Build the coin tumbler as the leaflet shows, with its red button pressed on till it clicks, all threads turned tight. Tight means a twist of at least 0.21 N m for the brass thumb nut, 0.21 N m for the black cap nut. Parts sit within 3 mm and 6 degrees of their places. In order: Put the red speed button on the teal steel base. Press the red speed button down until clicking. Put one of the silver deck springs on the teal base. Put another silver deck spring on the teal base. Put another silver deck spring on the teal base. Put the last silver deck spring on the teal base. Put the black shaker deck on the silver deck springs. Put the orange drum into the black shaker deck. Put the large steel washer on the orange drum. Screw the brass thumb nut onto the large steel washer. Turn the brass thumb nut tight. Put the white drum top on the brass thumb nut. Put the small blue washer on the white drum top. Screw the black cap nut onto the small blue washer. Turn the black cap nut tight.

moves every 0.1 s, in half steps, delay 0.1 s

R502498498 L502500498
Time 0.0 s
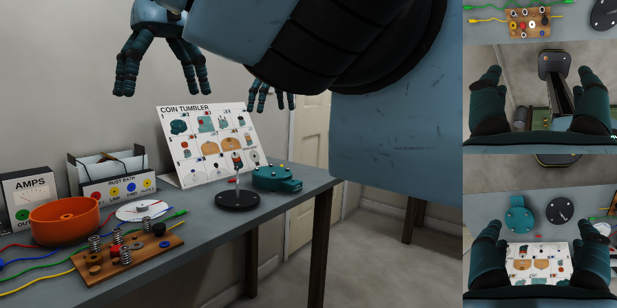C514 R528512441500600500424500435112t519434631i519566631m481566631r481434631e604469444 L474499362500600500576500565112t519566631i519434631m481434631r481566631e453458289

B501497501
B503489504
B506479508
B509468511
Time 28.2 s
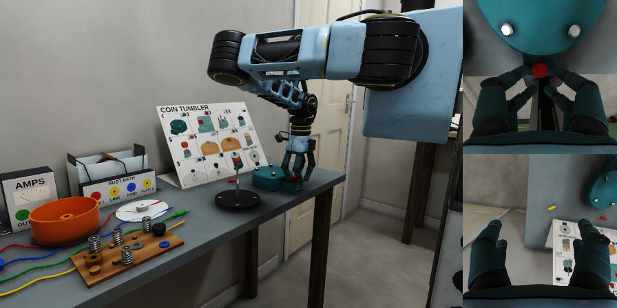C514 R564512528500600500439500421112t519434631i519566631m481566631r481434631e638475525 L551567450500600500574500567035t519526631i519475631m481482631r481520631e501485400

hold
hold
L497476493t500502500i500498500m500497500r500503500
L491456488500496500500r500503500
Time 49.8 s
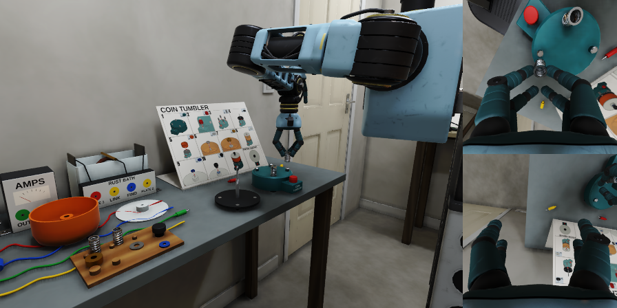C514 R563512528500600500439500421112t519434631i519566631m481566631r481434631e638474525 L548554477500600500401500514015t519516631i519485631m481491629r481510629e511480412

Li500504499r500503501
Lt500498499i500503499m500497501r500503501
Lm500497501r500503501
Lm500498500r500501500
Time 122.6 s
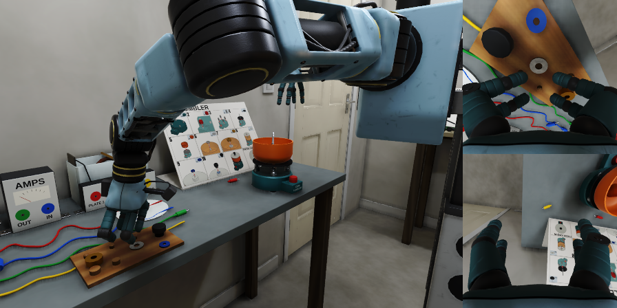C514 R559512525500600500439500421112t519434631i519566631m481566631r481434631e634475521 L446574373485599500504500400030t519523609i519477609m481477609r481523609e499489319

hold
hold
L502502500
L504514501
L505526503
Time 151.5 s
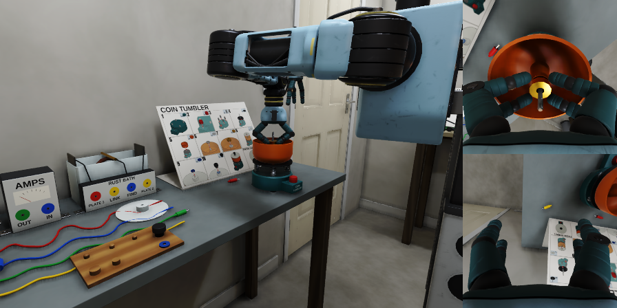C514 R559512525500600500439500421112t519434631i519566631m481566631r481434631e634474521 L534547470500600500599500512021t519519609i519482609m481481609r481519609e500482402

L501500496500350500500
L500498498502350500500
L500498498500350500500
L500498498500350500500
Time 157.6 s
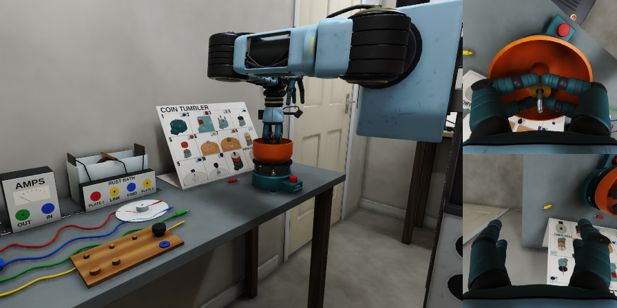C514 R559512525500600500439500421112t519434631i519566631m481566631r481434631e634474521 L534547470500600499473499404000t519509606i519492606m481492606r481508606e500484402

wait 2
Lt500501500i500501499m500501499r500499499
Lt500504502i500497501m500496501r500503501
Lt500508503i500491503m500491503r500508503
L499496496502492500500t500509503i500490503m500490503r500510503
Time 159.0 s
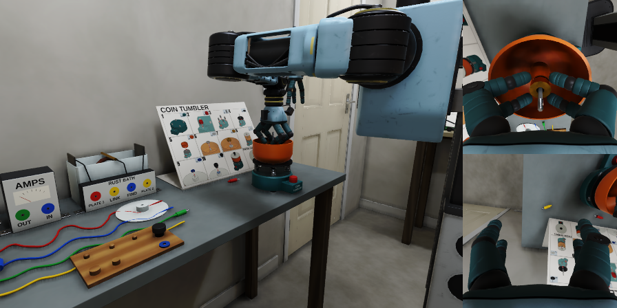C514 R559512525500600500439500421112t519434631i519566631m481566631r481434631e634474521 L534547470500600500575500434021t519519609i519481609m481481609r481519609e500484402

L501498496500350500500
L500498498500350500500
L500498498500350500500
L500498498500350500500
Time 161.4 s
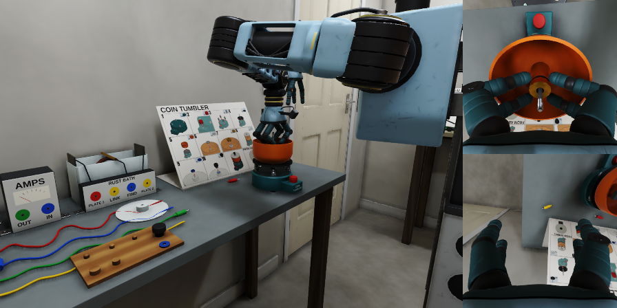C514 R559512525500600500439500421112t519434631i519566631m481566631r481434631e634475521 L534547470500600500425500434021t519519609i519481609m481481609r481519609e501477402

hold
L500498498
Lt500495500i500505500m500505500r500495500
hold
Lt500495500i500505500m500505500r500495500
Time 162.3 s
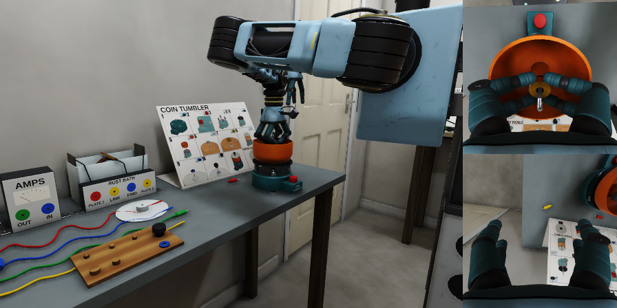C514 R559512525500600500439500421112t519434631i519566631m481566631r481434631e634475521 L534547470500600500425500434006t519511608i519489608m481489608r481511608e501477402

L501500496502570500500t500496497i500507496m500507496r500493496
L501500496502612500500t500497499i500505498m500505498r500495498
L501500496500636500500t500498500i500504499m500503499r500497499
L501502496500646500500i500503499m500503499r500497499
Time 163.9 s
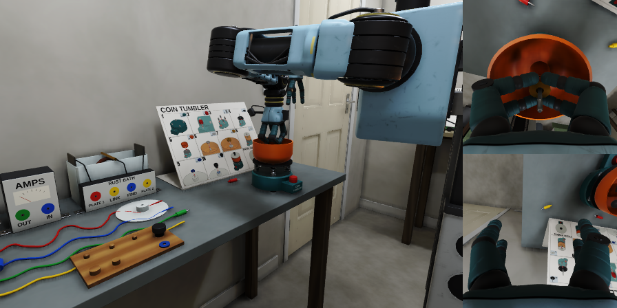C514 R559512525500600500439500421112t519434631i519566631m481566631r481434631e634475521 L534547470500600500567500575001t519509608i519491608m481492608r481509608e500482402

L500502498502650500500
L500500498500650500500
L500500498500650500500
L500502498500650500500i500500501
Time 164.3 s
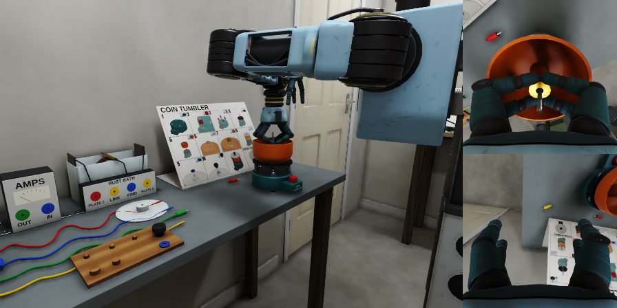C514 R559512525500600500439500421112t519434631i519566631m481566631r481434631e634475521 L534547470500600500600500500002t519509608i519491608m481492608r481509608e500483402

L499502496500650500500
L501500496500650500500
L500500498500650500500
L500500498500650500500
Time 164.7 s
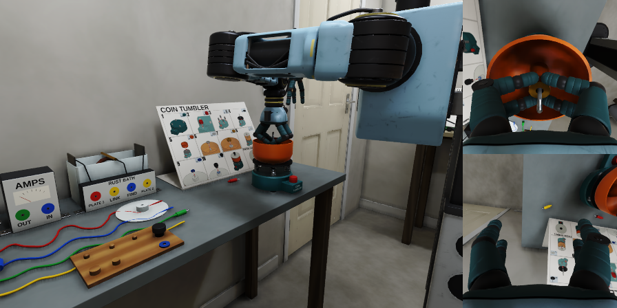C514 R559512525500600500439500421112t519434631i519566631m481566631r481434631e634475521 L534547470500600500566500425002t519509608i519491609m481492608r481509608e500484402

L500500498502652500500
L500500498502640500500
L500502498500620500500
L500502498500586500500
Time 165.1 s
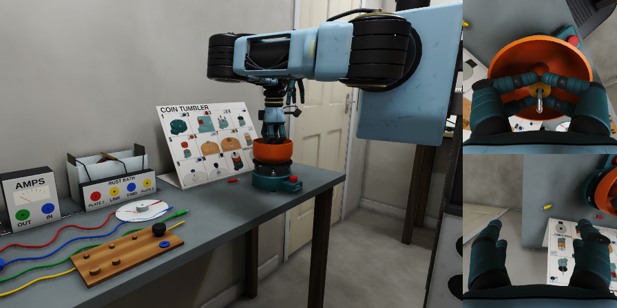C514 R559512525500600500439500421112t519434631i519566631m481566631r481434631e634475521 L534547470500600500493500400002t519509608i519491609m481491608r481509608e499485402

L501500496500550500500
hold
hold
hold
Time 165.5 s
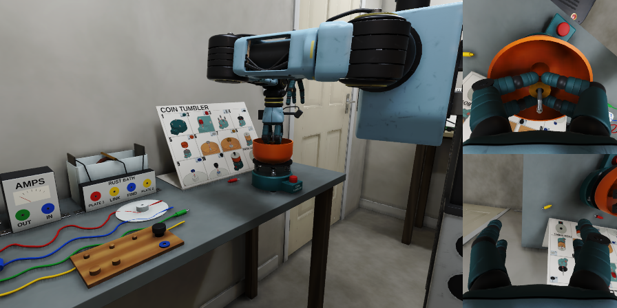C514 R559512525500600500439500421112t519434631i519566631m481566631r481434631e634475521 L534547470500600500472500404002t519509608i519491609m481491608r481509608e499485402

hold
Lr500501501
Lt500503501i500497500m500497501r500503501
L500498498t500507501i500494500m500493501r500507501
L500498498500492500500t500509501i500491500m500491501r500509501
L500498498500452500500t500508500m500491500r500507500
L500498498500408500500t500504500e502492502
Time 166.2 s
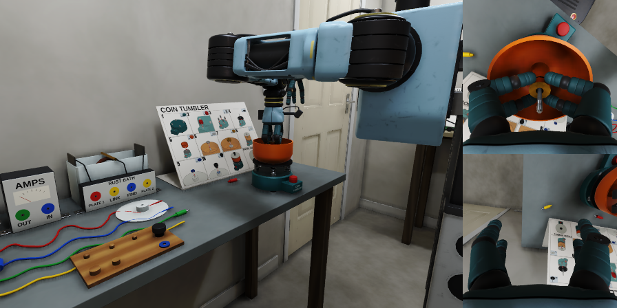C514 R559512525500600500439500421112t519434631i519566631m481566631r481434631e634475521 L534547470500600500474500403015t519516610i519485609m481485609r481516609e500485402

L501498496500372500500m500497500
L501498496500358500500
L501500496500352500500
L498500498500350500500
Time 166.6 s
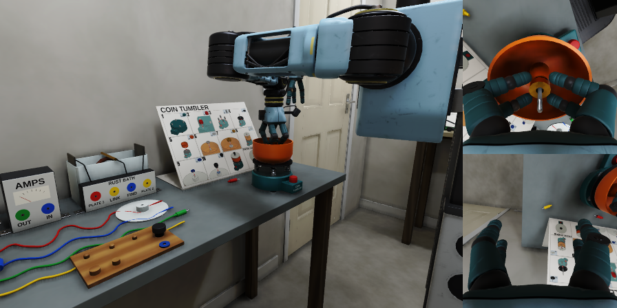C514 R559512525500600500439500421112t519434631i519566631m481566631r481434631e634474521 L534547470500600500541500409021t519519609i519482609m481481609r481518609e500484402

L498498498500350500500
L500498498500350500500m500501500
L500498498500350500500
L501500496500350500500e502490500
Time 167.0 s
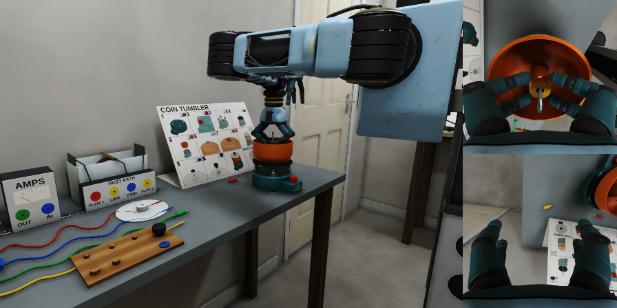C514 R559512525500600500439500421112t519434631i519566631m481566631r481434631e634474521 L534547470500600500595500470021t519519609i519482609m481481609r481518609e500484402

L501500496500350500500
L501498496500350500500
L500498498500350500500
L500498498500350500500
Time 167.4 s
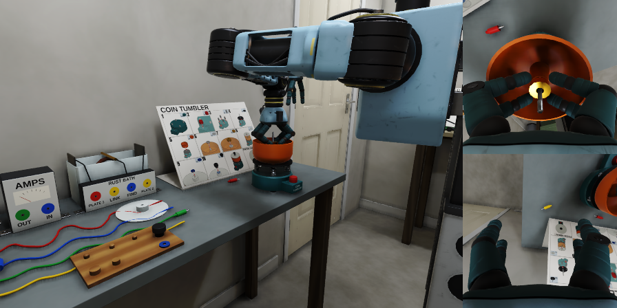C514 R559512525500600500439500421112t519434631i519566631m481566631r481434631e634475521 L534547470500600500586500552021t519519609i519482609m481482609r481518609e500482402

L500498498500350500500
L501498496500348500500
L501500496500348500500
L501500496500350500500
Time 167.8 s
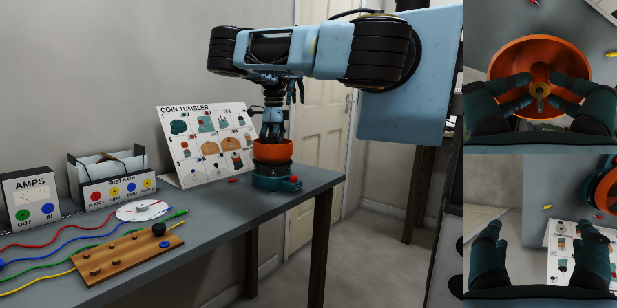C514 R559512525500600500439500421112t519434631i519566631m481566631r481434631e634475521 L534547470500600500518500598021t519519609i519482609m481482609r481518609e500481402

L500500498500350500500
L500498498500354500500
L500498498500370500500
L500498498500396500500
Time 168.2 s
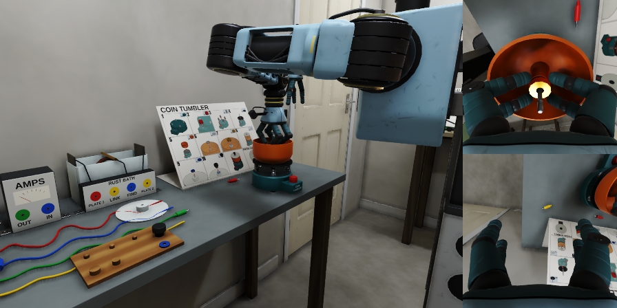C514 R559512525500600500439500421112t519434631i519566631m481566631r481434631e634475521 L534547470500600500439500579021t519519609i519482609m481482609r481518609e500480402

L501500496500432500500
hold
hold
L498498498
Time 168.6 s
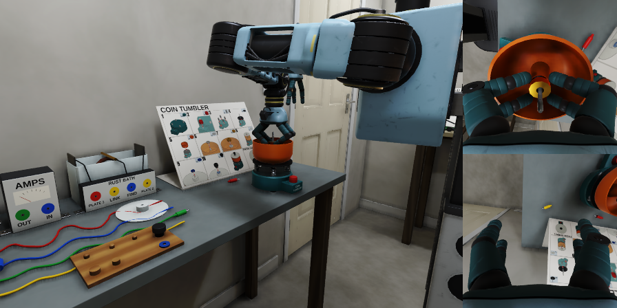C514 R559512525500600500439500421112t519434631i519566631m481566631r481434631e634475521 L534547470500600500414500551021t519519609i519482609m481482609r481518609e500479402

hold
hold
Lt500495500i500505500m500505500r500495500
hold
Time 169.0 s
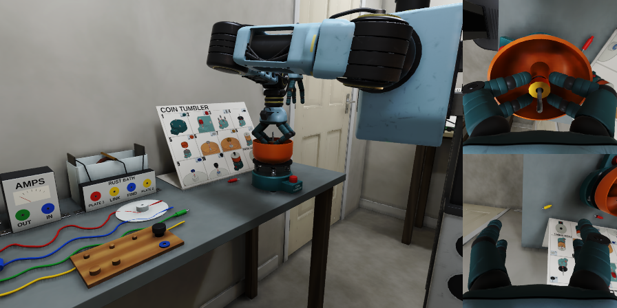C514 R559512525500600500439500421112t519434631i519566631m481566631r481434631e634475521 L534547470500600500414500550021t519519609i519482609m481482609r481518609e500479402

Lt500495500i500505500m500505500r500495500
Lt500495500i500505500m500505500r500495500
Lt500495500i500505500m500505500r500495500
L501500496500510500500t500495500i500505500m500505500r500495500
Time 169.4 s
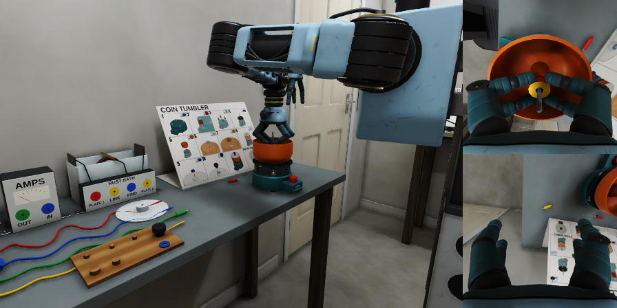C514 R559512525500600500439500421112t519434631i519566631m481566631r481434631e634475521 L534547470500600500414500551008t519512609i519487609m481488609r481512609e500479402

L501500496500548500500t500499500i500505500m500499500r500495500
L501502496500594500500t500498498i500502498m500502498r500498498
L500502498500628500500t500496496i500506495m500506495r500494495
L500502498500644500500t500493494i500509492m500511492r500491492
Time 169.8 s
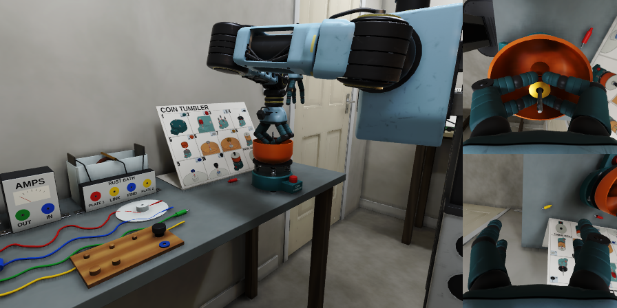C514 R559512525500600500439500421112t519434631i519566631m481566631r481434631e634475521 L534547470500600500433500574004t519510609i519490609m481489609r481510609e500480402

L501502496500650500500t500493495i500510492m500511492r500489492
L501502496500652500500m500510493
L501502496500654500500i500509494
L500502498502654500500t500496498i500506496
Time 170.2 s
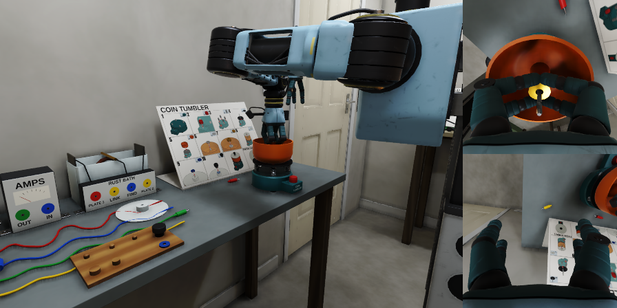C514 R559512525500600500439500421112t519434631i519566631m481566631r481434631e634475521 L534548470500600499510501599000t519506606i519494606m481492607r481507607e500482402

L501502496502654498500
L501502496500650498500
L499502496500632500500
L499502496500606500500e500498500
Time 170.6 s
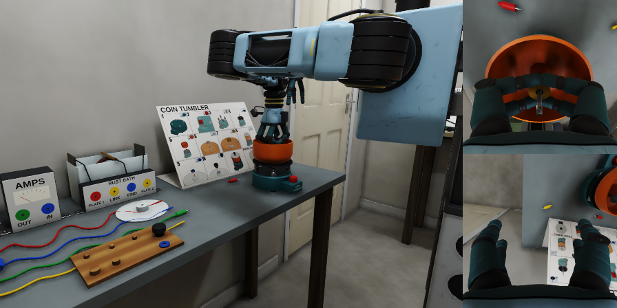C514 R559512525500600500439500421112t519434631i519566631m481566631r481434631e634475521 L534548470500600500582500557000t519506606i519494606m481493607r481507607e500483402

L499502496500568500500
hold
hold
hold
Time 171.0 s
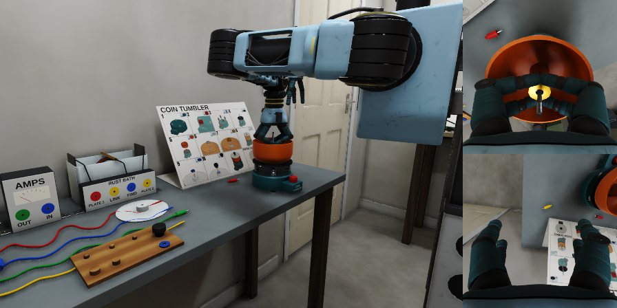C514 R559512525500600500439500421112t519434631i519566631m481566631r481434631e634475521 L534548470500600500597500523000t519506606i519494606m481493607r481506607e500483402

hold
hold
L499502496500540500500
L499502496500580500500
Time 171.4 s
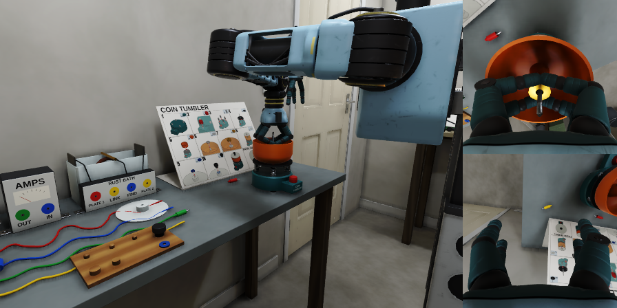C514 R559512525500600500439500421112t519434631i519566631m481566631r481434631e634475521 L534548470500600501598500518000t519506606i519494606m481493607r481506607e500483402

L499502496498612500500
L499502496498622500500
L499502496498610500500
L499502496500590500500
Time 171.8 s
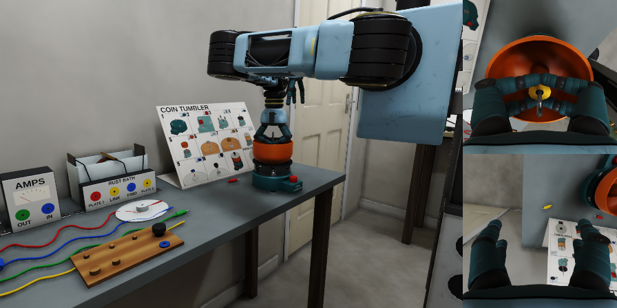C514 R559512525500600500439500421112t519434631i519566631m481566631r481434631e634475521 L534548470500600500590500457000t519506606i519494606m481493607r481506607e500484402

L499502496500558500500
Lt500495498i500508495m500509494r500491494
hold
L499500496
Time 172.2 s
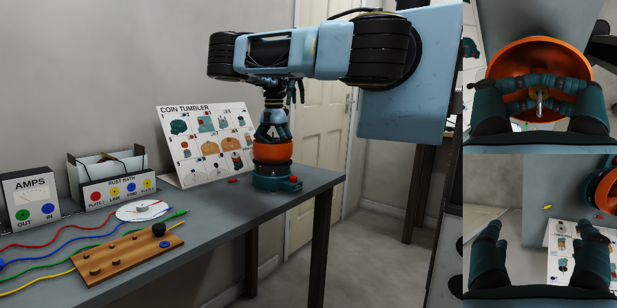C514 R559512525500600500439500421112t519434631i519566631m481566631r481434631e634475521 L534548470500600501577500436000t519505606i519494606m481495606r481506607e499484402

hold
hold
L499502496500546502500
L499502496500588502500
L499500496500606502500
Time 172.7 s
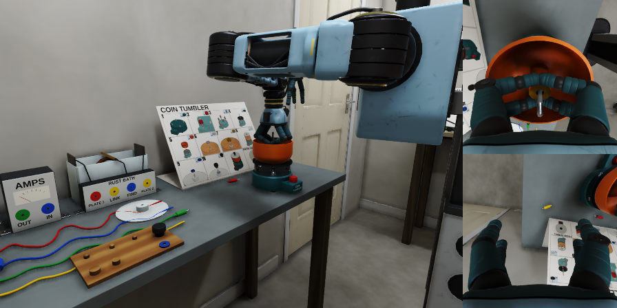C514 R559512525500600500439500421112t519434631i519566631m481566631r481434631e634475521 L534548470500600501569500427000t519503606i519495606m481496606r481506607e499484401

L499500496500596502500t500497499i500508495m500508495r500490494
L499500496500566502500
hold
hold
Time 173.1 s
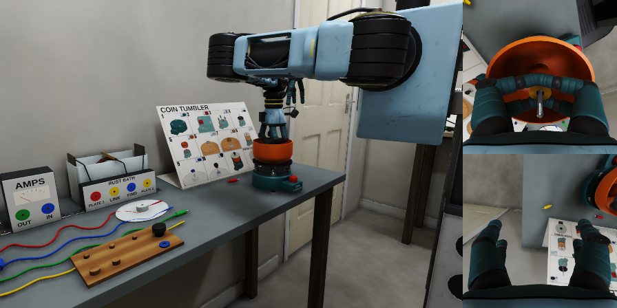C514 R559512525500600500439500421112t519434631i519566631m481566631r481434631e634475521 L534548470500600501527501404000t519501606i519494606m481499606r481507608e499485402

hold
hold
hold
L501500496500508500500t500500499i500508495m500503495r500490493
L501500496500514500500t500508501i500500499m500495499r500498497
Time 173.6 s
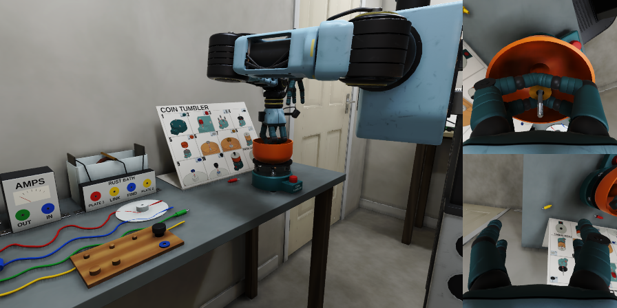C514 R559512525500600500439500421112t519434631i519566631m481566631r481434631e634475521 L534548470500600500524500403000t519501606i519494606m481499607r481508608e499485402

L501500496500526500500t500516503i500490502m500485502r500508500
L501500496500536502500t500515503i500487503m500481503r500511501
L501500496500542502500t500517505i500486504m500478505r500512502
L500500498500542500500t500513502i500489502m500481503r500508501
